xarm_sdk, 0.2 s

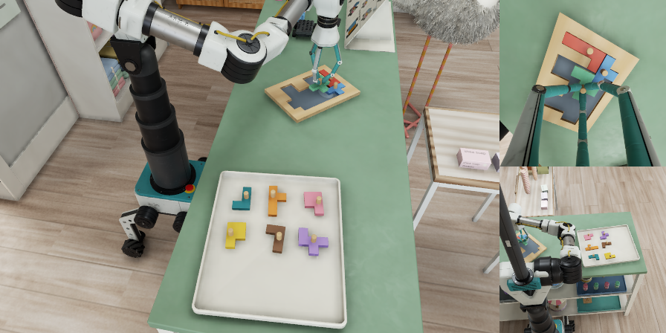R 570 123 874, 0 1 -100, 63 -78 -1, 7, tips 0 -9 197, 8 5 198, -9 5 198. Base. Camera 572 -977 1660, -15 65 -75, 98 19 -3
arm.set_servo_cartesian([570.1, 122.9, 873.6, -179.5, -0.3, 39.1])
arm.set_gripper_position(33)
arm.move_thumb(0.0, -8.9, 197.4)
arm.move_index(8.5, 5.2, 197.7)
arm.move_middle(-9.3, 5.1, 197.9)
base.move(0.0, 0.0, 0.0)

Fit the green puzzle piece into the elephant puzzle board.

arm.set_servo_cartesian([570.1, 122.2, 872.1, -179.5, -0.3, 39.1])
arm.set_gripper_position(70)
arm.move_thumb(0.0, 7.1, 191.3)
arm.move_index(-15.3, -7.0, 186.7)
arm.move_middle(14.8, -8.8, 186.0)
base.move(0.0, 0.1, 0.0)
